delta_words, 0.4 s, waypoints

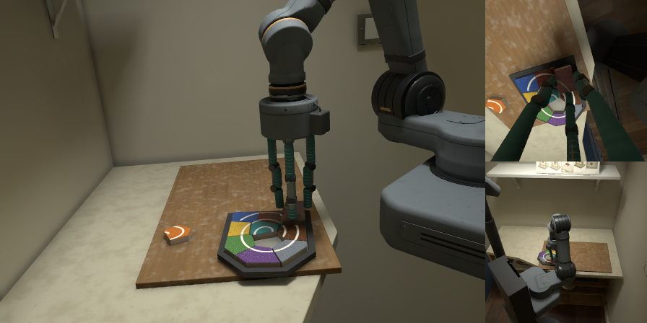R 68 329 691, 0 100 0, 93 0 36, 45. Base. Camera 1243, -3 33 95, 100 8 0

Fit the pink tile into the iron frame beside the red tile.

R left 1 down 2 away 1 tipaway 0 close 6 B500500500
